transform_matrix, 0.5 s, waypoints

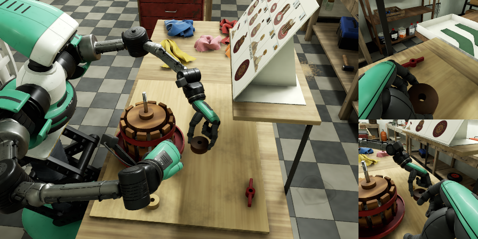R 536 -330 241, -31 53 -79, 68 70 21, 37, tips 15 11 124, 15 82 125, 6 44 74, -10 41 66, -21 40 59. L 647 -156 125, -21 -58 -79, -94 35 0, 32, tips 15 -12 125, 15 -76 125, 6 -43 66, -9 -40 58, -21 -40 53. Base. Camera 658 -841 826, -9 75 -66, 99 11 -1
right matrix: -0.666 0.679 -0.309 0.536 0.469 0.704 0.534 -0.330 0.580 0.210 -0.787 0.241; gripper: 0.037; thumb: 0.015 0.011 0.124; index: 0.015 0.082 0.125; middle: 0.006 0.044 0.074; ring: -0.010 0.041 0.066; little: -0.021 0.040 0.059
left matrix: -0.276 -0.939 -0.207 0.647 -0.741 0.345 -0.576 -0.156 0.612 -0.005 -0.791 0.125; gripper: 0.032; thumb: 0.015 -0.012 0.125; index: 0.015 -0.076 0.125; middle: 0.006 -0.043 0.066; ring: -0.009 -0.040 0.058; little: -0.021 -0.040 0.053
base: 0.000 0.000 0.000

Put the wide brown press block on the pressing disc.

right matrix: -0.666 0.679 -0.310 0.536 0.470 0.704 0.533 -0.331 0.580 0.210 -0.787 0.241; index: 0.016 0.083 0.125; ring: -0.010 0.041 0.065
left matrix: -0.414 -0.852 -0.320 0.604 -0.673 0.524 -0.522 -0.130 0.612 0.000 -0.791 0.235; gripper: 0.018; thumb: 0.015 -0.029 0.123; index: 0.017 -0.060 0.122; middle: 0.006 -0.045 0.063; ring: -0.010 -0.041 0.057; little: -0.021 -0.040 0.052
